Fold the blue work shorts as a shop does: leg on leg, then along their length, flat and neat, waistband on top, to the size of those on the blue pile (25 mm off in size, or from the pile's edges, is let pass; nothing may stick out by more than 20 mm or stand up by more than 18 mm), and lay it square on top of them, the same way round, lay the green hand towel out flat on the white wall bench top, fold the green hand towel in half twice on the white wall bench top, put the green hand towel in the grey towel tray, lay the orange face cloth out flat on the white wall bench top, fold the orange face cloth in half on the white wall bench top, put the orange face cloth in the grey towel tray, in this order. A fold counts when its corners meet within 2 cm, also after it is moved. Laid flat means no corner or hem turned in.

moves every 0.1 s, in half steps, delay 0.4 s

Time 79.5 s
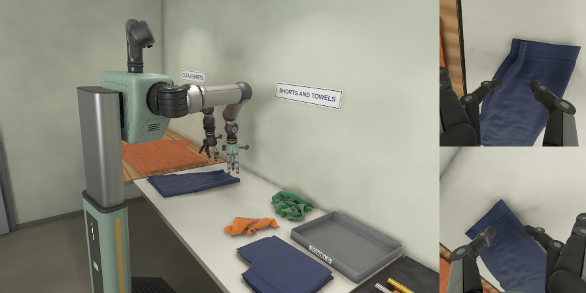C518 R527653637510599510500510400045t500463645i523602629m500526646r477602629e525538569 L497653672512599507559498419045t500537645i523398629m500474647r477397629e423544670

R507512505500476494500t500504500m500504501e499520504 L517514506502504494500t500496500
R507512505500478494500t500502501e500526500 L516512508501502496500t500498501r500499499
R509516505500482494500i500504496 L517512506501500496500m500496501r500499499
R509516505501484496500i500504496 L517516506503500497500
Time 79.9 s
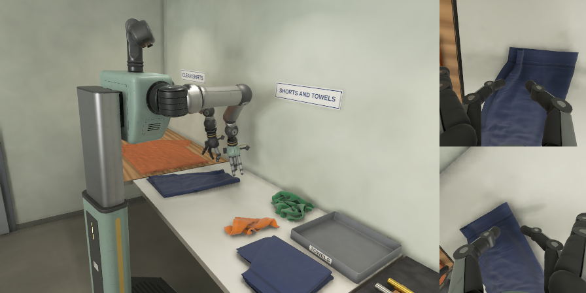C518 R529655639513598512517510402030t500470644i523602630m500518645r477601630e525540569 L501656674516598508556498417029t500530644i523399631m500483644r477398630e424546669

R506516506501484496500t500501500 L516516508t500499500
R505518508499484496500r500502498e490524509 L515520505501500496500
R505520508499486496500e491530507 L515520505
R505522508499486496500e491534507 L515520505501500496500
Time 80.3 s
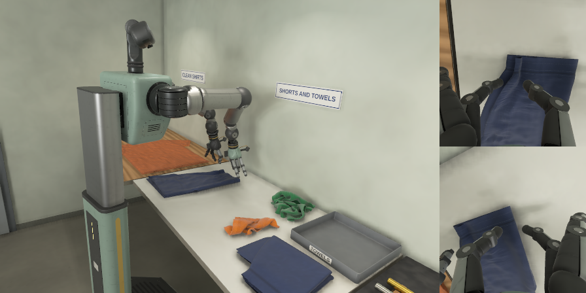C518 R532659640515598515533509406034t500472645i523599632m500524646r477601630e525544569 L505659676519598509555497417035t500527645i523397629m500475646r477399630e426549667

R505520508501486496500i500504496e493532508 L513518505
R504518508501488496500e491526507 L509518505
R502516505501490496500e492522505 L509514503501500498500
R502512505501492498500i500504496e492522505 L508512501
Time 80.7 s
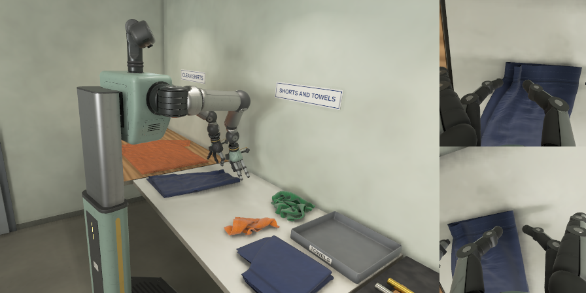C518 R533664642516597516544508410034t500473645i523599633m500525646r477601631e524548570 L509664677521597509555496416035t500527645i523397629m500475647r477399630e430553664

R501510503499494497500e491526507 L504510501
R499508502e492524505 L504508499501500498500
R499504502500496500500i500504496e494520504
Re496512499 L500500500
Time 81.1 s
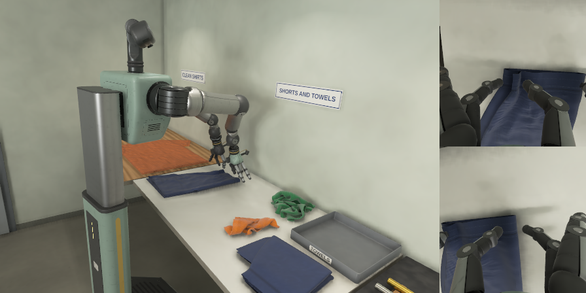C518 R535668645517597518552507415034t500473645i523598633m500525646r477601631e523554571 L512668679522597510555496416035t500527645i523397629m500475647r477399630e433558661

hold
R499500497
Ri500504496
hold
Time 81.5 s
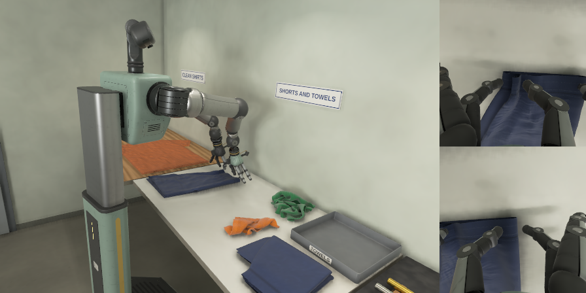C518 R535670645517597518555506417034t500473645i523598633m500525646r477601631e522557570 L513670679523597510555496416035t500527645i523397629m500475647r477399630e433559660

hold
hold
Ri500504496
R499496496 L496496499
hold
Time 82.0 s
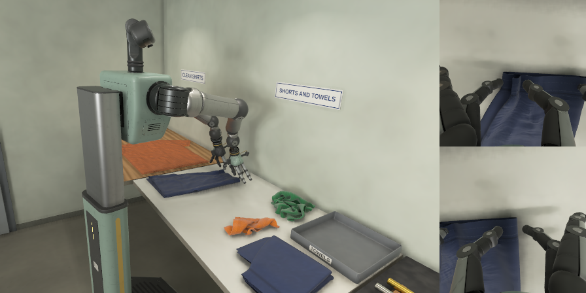C518 R535670645517597518555506416034t500473645i523598633m500525646r477601631e522557570 L513670679523597510555496416035t500527645i523397629m500475647r477399630e434559660

R499498497
Ri500504496
hold
Rt500503500i500505495m500497500r500502498 L497498497
R496498499500498500500t500505499i500505496m500494499r500501499
R496498499500496500500t500501500i500505495m500499500r500502498 L498498495500496500500
R496498499500494500500t500502499m500497499r500502498 L499498496500494500500
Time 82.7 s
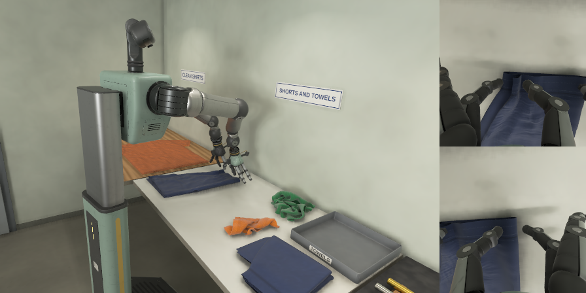C518 R535670645517597518555506416034t500473645i523597634m500525646r477601631e522557570 L513670679523597510555496416035t500527645i523397629m500475647r477399630e433559660

R498498499500492500500t500501500i500504496m500501500r500503497 L500498494500492500500
R498498499500488500500i500502498 L499498491500490500500
R496498499500488500500m500501501 L499500491499490502500
R496498501499488502500 L498502493497490501500
R496500501499488502500i500502498 L498500493497490501500
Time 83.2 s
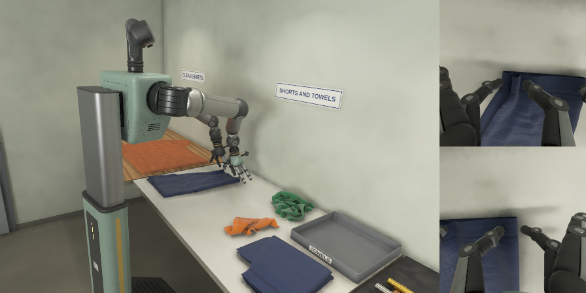C518 R535670645517597519557506418028t500476645i523599632m500522646r477600631e522557570 L513670679522597511557496418035t500527645i523397629m500475647r477399630e434559659

R496500501498488499500 L498502493499490502500
R496502501498488499500 L500502494500488500500
R497502501499488502500i500502498 L497502497498488499500
R496504501499490502500 L497504497498492499500
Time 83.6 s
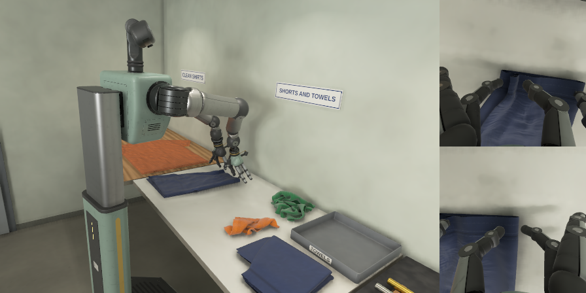C518 R534670646514597520565506424028t500477645i523598633m500522647r477600631e523556570 L513670678521597511564495423035t500527645i523397629m500475647r477399630e435560658

R496508501500494500500i500503497 L499508497500496500500
R496512501 L498510499
R498514499i500505496 L496512499
R498512499 L496510499
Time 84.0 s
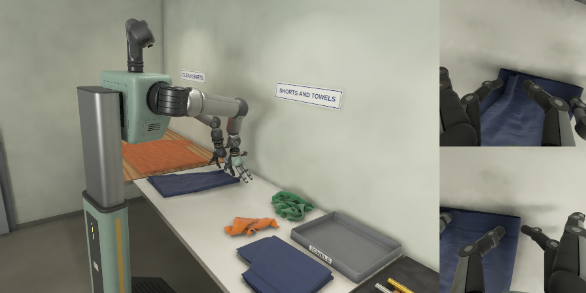C518 R534671646512597520571506430028t500477645i523596635m500522647r477600631e522556571 L514671677519597512569495428035t500527645i523397629m500475647r477399630e436561657

R499508497 L496506499
R499502497i500504496 L496502499
Ri500504496 L497500497
hold
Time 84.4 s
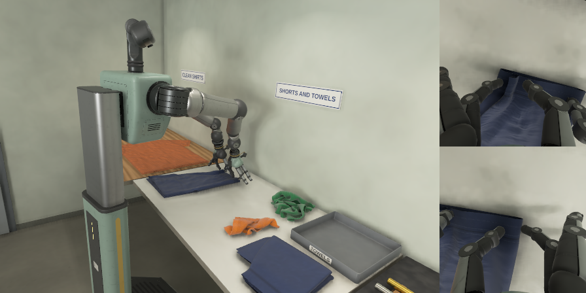C518 R533674647511597520573506431028t500477645i523596635m500522647r477600631e521559572 L514674677519597512571495429035t500527645i523397629m500475647r477399630e437564655

Ri500503498
hold
R498500499i500504496 L498498499
R498502499i500502498 L498500499
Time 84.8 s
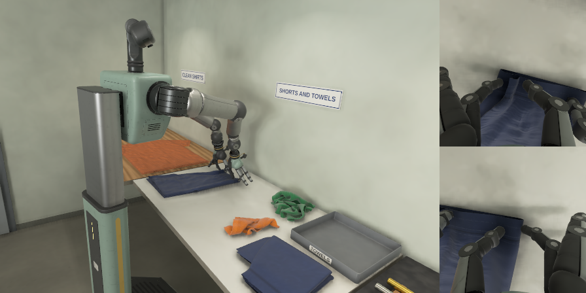C518 R533675647511597520573506431028t500477645i523599633m500522647r477600631e520559572 L514675677519597512571495429035t500527645i523397629m500475647r477399630e437564655

R498502499 L498504499
R499502497 L498504499
R499504497 L499504497
R498504499
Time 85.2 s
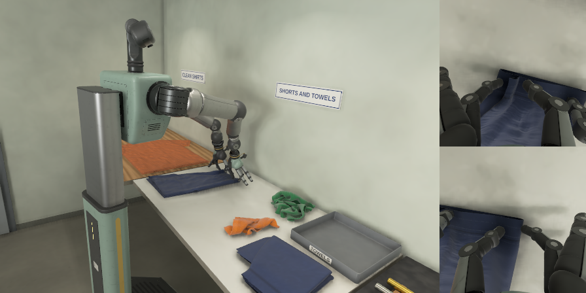C518 R533675647511597520573506431028t500477645i523602630m500522647r477600631e520560572 L514675677519597512571495429035t500527645i523397629m500475647r477399630e437565654

R498502499 L496502499
R498502499 L497504501
R498504499 L498504499
R498504499 L499502497
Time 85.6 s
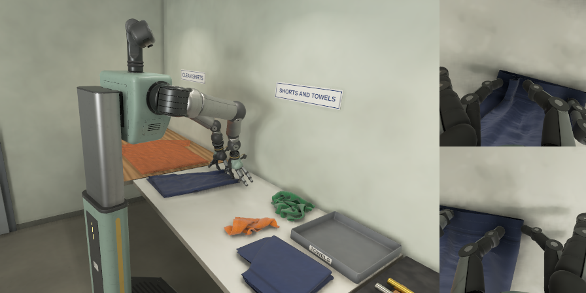C518 R534676647511597520573506431028t500477645i523602629m500522647r477600631e520560572 L514676677519597512571495429035t500527645i523397629m500475647r477399630e438566653

R501502498 L498502499
R501500498 L498504499
hold
R500502500 L497502497
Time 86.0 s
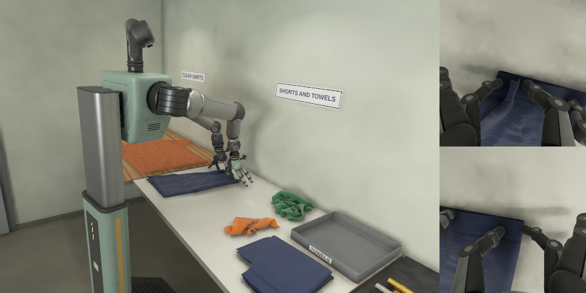C518 R533677647511597520573506431028t500477645i523602629m500522647r477600631e519561573 L514678677519597512571495429034t500527645i523397629m500475647r477399630e438567652

Rt500499501 L496504499
hold
hold
hold
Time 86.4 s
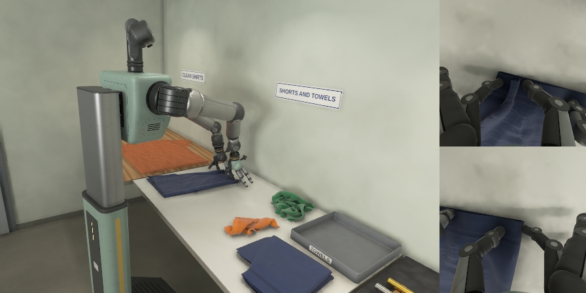C518 R534678647511597520573506431028t500477645i523602629m500522647r477600631e518562573 L514678677519597512571495429034t500527645i523397629m500475646r477399630e439568651

hold
R498502499t500499500
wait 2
Rt500501500m500497499r500502498 L499504497t500499500m500501500r500499499
R498504499t500505499i500497503m500492498r500501499 Lt500495499i500502502m500507498r500500499
Rt500509498i500494505m500486496r500498502 L499504496t500489497i500506505m500516495r500503502
R498502499t500513496m500482493r500495504 Lt500483494m500525490r500505504
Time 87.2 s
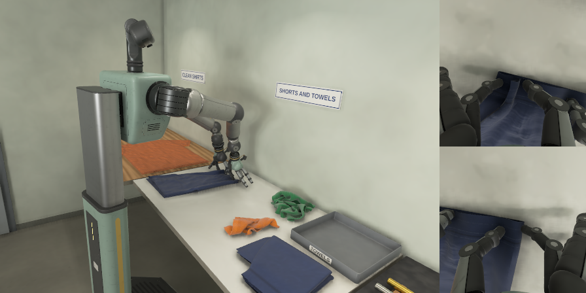C518 R534678647511597520573506431028t500477645i523602629m500522647r477600631e518562573 L514678677519597512570495429034t500527645i523397629m500475646r477399630e439568651

Rt500515495i500494505m500481492r500494505 L497504497t500478492i500506505m500529487r500505504
R499504497t500512496i500494505m500488495r500493505 L496504499t500482494i500506505m500519492r500504503
Ri500493505m500494499r500494504 L494502500t500487496i500506505m500507499r500503502
R499502496t500508498i500494504m500498501 L494502500t500490498i500507505m500503501r500502501
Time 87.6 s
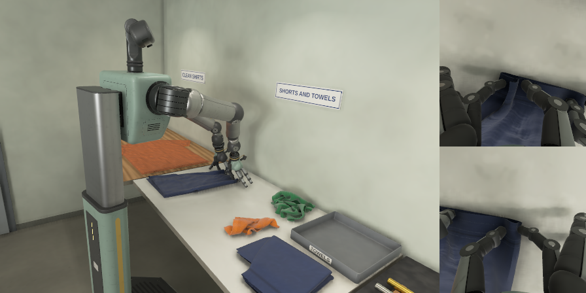C518 R533678648511597521573506432016t500480644i523599633m500514644r477598633e518563573 L515678677520597512570495429021t500522644i523400632m500484644r477403634e439568650

R499504496t500509498m500497500r500495503 L496504501t500491498i500506504m500502501r500501501
Ri500495503r500494503 L496504499t500492498m500500501
R499506497t500510497i500495503m500493498 L496506499i500504502m500502501
Ri500495503m500494498r500495503 L497506497t500493498i500504502m500501501
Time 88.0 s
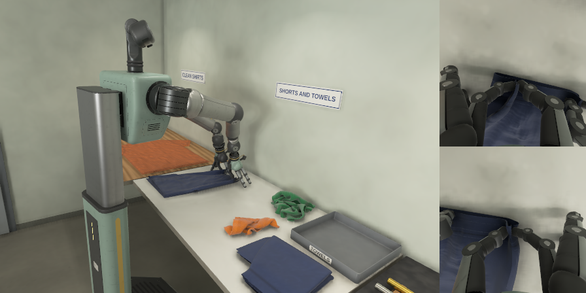C518 R533678648511597521573506432003t500484643i523590639m500505642r477590639e518563573 L516679676520597512570494429000t500515643i523408638m500498639r477411640e440569649

Rt500512496i500496502m500489496r500494503 Lt500490497i500504502m500508498
L497504497t500490497i500504502
R499504497t500516494i500498501m500484492r500496502 Lt500486494i500504502m500515492
R499506497t500516493i500497501r500496502 L499506497t500485494i500504502m500515492
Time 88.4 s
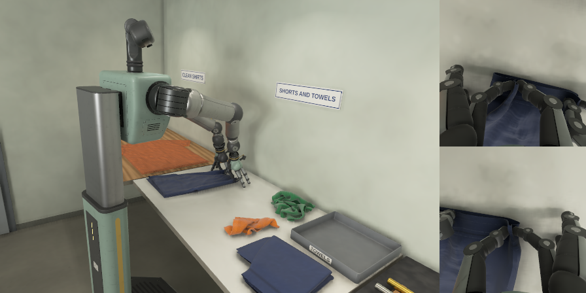C518 R533678649511597521573506431002t500486644i523586642m500506643r477585642e517563574 L516679676520597512570495429001t500514643i523413641m500495642r477411640e440569649

Rt500519491m500480488r500496502 Lt500482492i500503501m500520489
Ri500497501 Lt500481491i500503501m500522488
R499504496t500522489i500497501m500475485 L494504498t500479490i500503501m500525486
Rt500523489m500474484 Lm500525485
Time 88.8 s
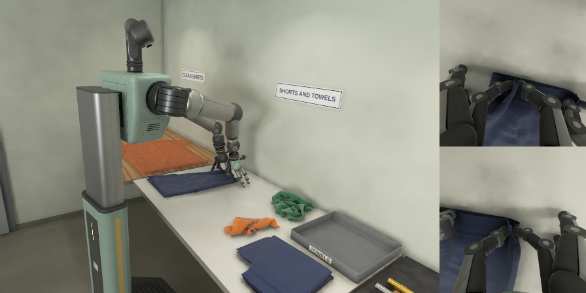C518 R533678649511597520573506431001t500487644i523582643m500506643r477583643e517563574 L517679676520597512570495429000t500513643i523418644m500495642r477411640e441569648

R499506496t500523488 Lt500479489
Lm500526484
hold
hold
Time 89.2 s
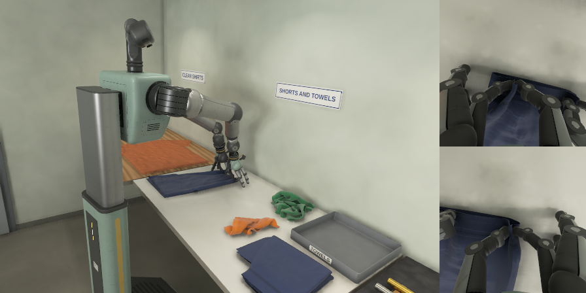C518 R533678649511597520573506432001t500487644i523578645m500505643r477582643e517563574 L517678676520597512570495429000t500512643i523422645m500495642r477412640e441569648

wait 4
R500502494t500521490i500502499m500476486r500499501 L494504500t500481491i500498499m500523487r500498499
R503500492t500511495i500511494m500488494r500505497 L493502502t500490496i500489494m500511495r500493495
R503500491t500498500i500517490m500506502r500516490 L492500504t500503500i500482490m500493502
R504498489t500497501i500519488m500509504r500515490 L492498505t500504501i500483489m500490504r500488491
R504494489t500493501i500516489m500514504r500513491 L490494505t500508501i500487491m500484504
R503490491t500491501m500515503r500508493 L490490503t500510502i500491492m500486503r500493494
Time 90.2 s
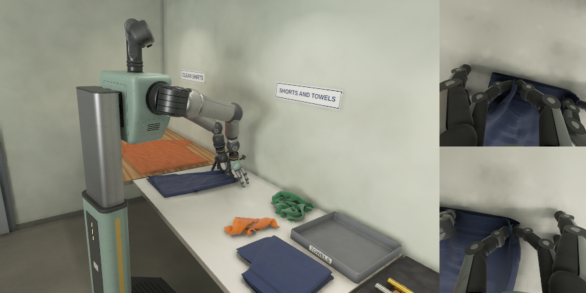C518 R533678649511597520573506432001t500487644i523579644m500505643r477582644e517563574 L517678676520597512570494429000t500512643i523421644m500495643r477411640e440569649

R500488494500502500500t500491500m500509500r500506495 L491488501t500510501m500492501
R498484495499504502500m500503500 L492484499499504502500r500497497
R495476492497508501500t500499500 L490474498499510502500t500502500i500498499
R495468490497514501500 L485464499499514502500t500498500i500500501
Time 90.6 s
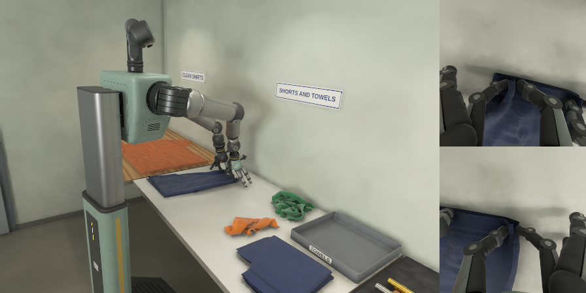C518 R534677647511597520573506431016t500481645i523600631m500516647r477598633e519561572 L516678677519597512570495429017t500518644i523402633m500484646r477401632e439567650

R494466487497518501500t500502500 L480464501499516504500i500500501r500497497
R495470485495518502500t500502500 L478468503496518505500
R496474482494520504500 L475474504495520507500
R497478480495522507500 L473480505495522507500i500499499
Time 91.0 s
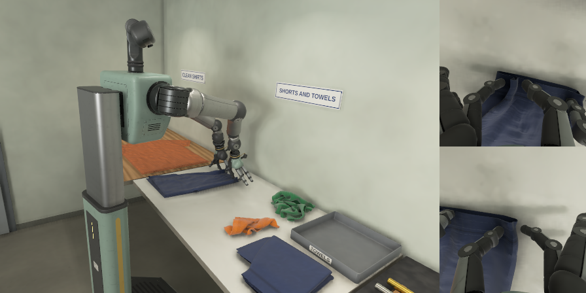C518 R534674646511598519570506429029t500475645i523603629m500521647r477603629e520559572 L515675677519598511568495427029t500525645i523398629m500479647r477399631e438565653

R497482473495524507500 L471482509495522507500r500497497
R496484469495524507500 L469484510495522507500
R496488469498522506500 L468486512498520506500
R498490471498518506500 L469492510498518506500
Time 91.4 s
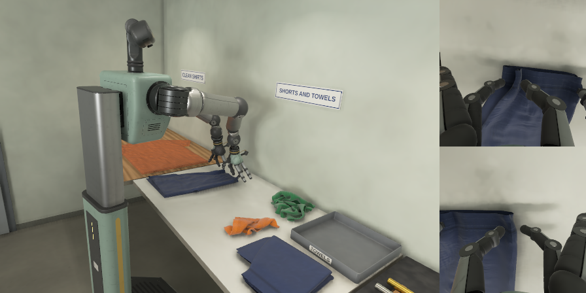C518 R533668644512598514559505420026t500477645i523603629m500521647r477603629e522555571 L511668678517598507558496418027t500523645i523399630m500479647r477399631e435558658

R498494476497514503500 L476494508496514505500
R499498485497508501500 L483496505497508503500
L490498503499504502500
hold
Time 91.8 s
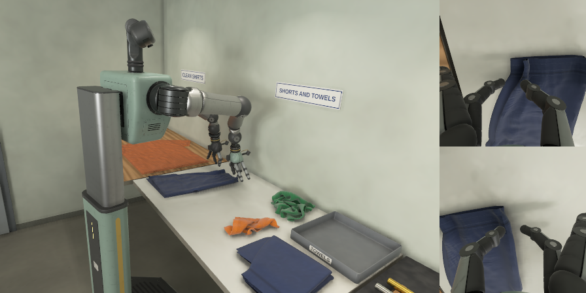C518 R532665638509599510544505410026t500477645i523603629m500521647r477603629e526554567 L505665680513599502544496410027t500523645i523399630m500479647r477399631e432554662

hold
hold
hold
hold
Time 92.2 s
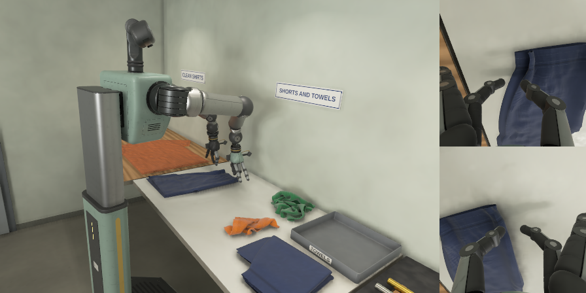C518 R532664635508599508538505407026t500477645i523603629m500521647r477603629e527554565 L501664682510599499537495407027t500523645i523399630m500479647r477399631e431552663

L497500497
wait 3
Lt500503501i500500499m500498501r500498499
Lt500515504i500506505m500485504r500505504
Lt500530505i500514510m500466504r500512509
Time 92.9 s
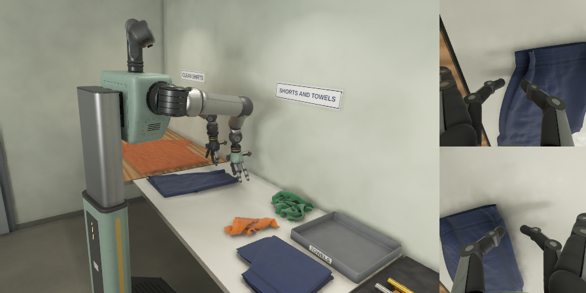C518 R532664635508599508538504407026t500477645i523603629m500521647r477603629e527554565 L501665682510599499537495407027t500523645i523399630m500479647r477399631e431553663

Lt500544501i500521512m500460501r500523514
Lt500539497i500516509m500462496r500522512
hold
Lt500516495i500506502r500507503
Lt500509497
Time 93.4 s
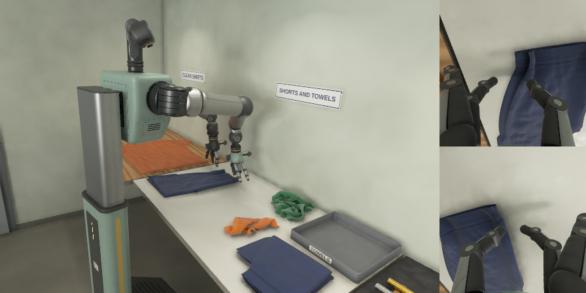C518 R532664635508599508538504407026t500477645i523603629m500521647r477603629e527554565 L501665682510599499537495407080t500547651i523413641m500450652r477410639e431553663

Lm500498499
Rt500497501i500499501m500503501r500499501 Lt500502499
Rt500485504i500492506m500515503r500492506
Rt500470505i500484512m500534504r500483513
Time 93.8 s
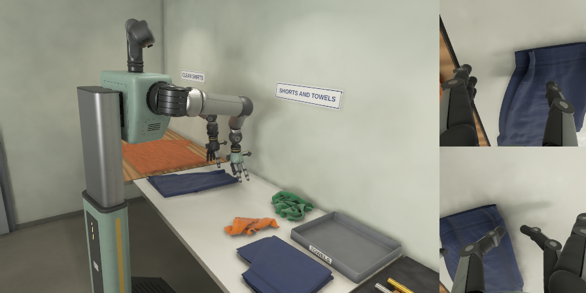C518 R532664635508599508538504407026t500477645i523603629m500521647r477603629e527554565 L501665682510599499537495407126t500574646i523425646m500427647r477425646e431553663

Rt500456501i500477515m500540501r500476515
Rt500461497i500479511m500538496r500478511
Rt500473495i500485507
Rt500484495m500513496r500494502
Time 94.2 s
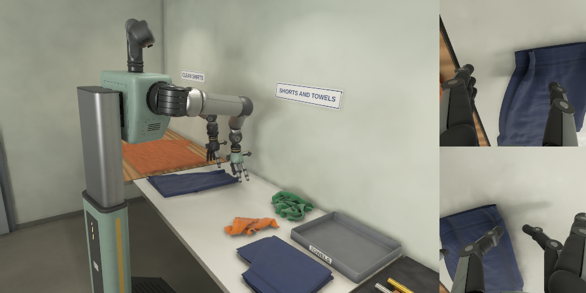C518 R532664635508599508538504407052t500466649i523595635m500535651r477596635e527554565 L501665682510599499537495407126t500575645i523426647m500426647r477426646e431553663

Rt500491497
hold
R499496497t500498499m500501500
Re499506502 Le503508497
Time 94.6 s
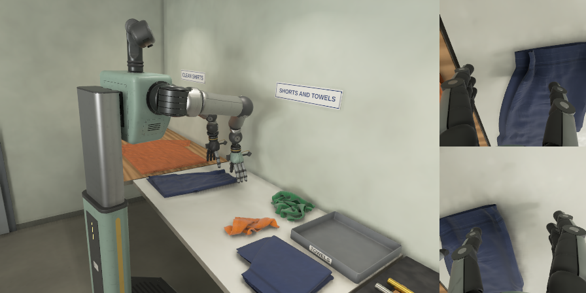C518 R532664635508599508538504407123t500430647i523575646m500571648r477574646e527554565 L501665682510599499537495407126t500575645i523426647m500426646r477426646e431553663

L499496497
Re499510502 Le500512500
L499494497
Re503514499 Le499512502
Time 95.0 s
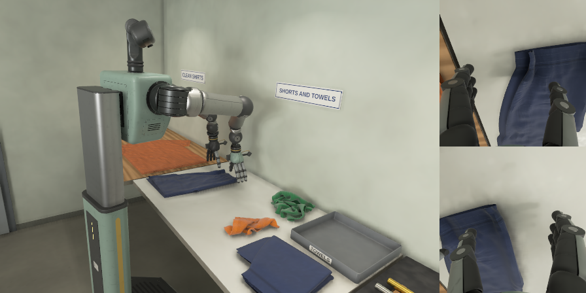C518 R532664635508599508538504408126t500425645i523574647m500574646r477574646e527554565 L501665682510599499537495407126t500575645i523426647m500426646r477426646e431553663

Re503516497 Le497514501
Re503518497 Le497518503
Re501516498 Le499516502
Re503518499 Le499518502
